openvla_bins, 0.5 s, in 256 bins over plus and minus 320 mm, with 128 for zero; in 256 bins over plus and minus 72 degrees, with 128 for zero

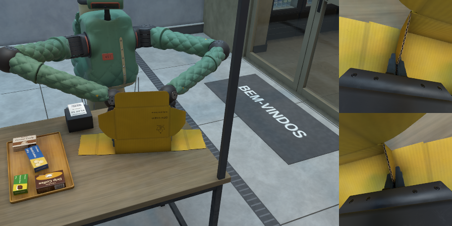R -247 141 1661, 1 98 22, -100 3 -8, 3. L -2 119 1705, 2 98 18, -99 4 -10, 3. Base. Camera 1036, 2 -84 -54

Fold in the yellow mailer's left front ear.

136 122 126 128 127 127 114 128 128 128 128 128 128 0 128 128 128
